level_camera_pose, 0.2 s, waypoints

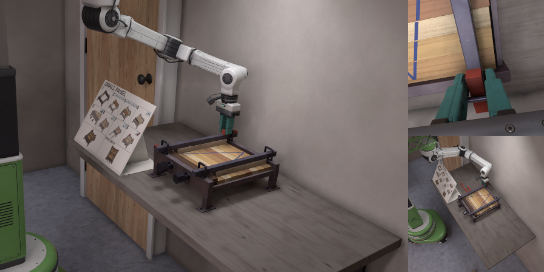R 149 688 1930, 0 100 0, -62 0 79, 28. Base. Camera 842, 3 35 94, 100 -8 0
R537672732500600500438500579028 B500500500

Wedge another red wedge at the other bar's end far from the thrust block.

R537672732500600500438500579034
